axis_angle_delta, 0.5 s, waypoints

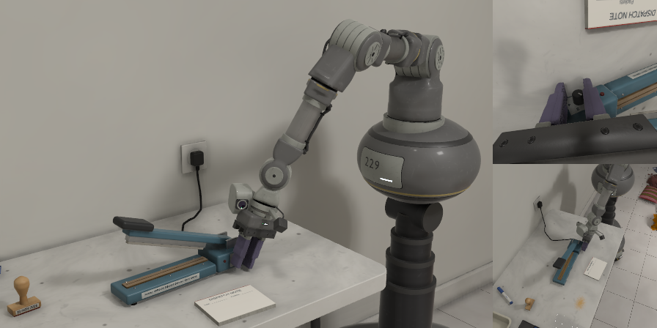R 631 15 26, 34 -11 -93, 94 4 34, 27. Camera 1468 1147 706, -57 -76 -30, -80 60 0

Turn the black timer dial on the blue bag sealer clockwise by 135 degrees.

position: 0.3 0.1 0.6; rotation: -0.11 0.99 0.00 8.7
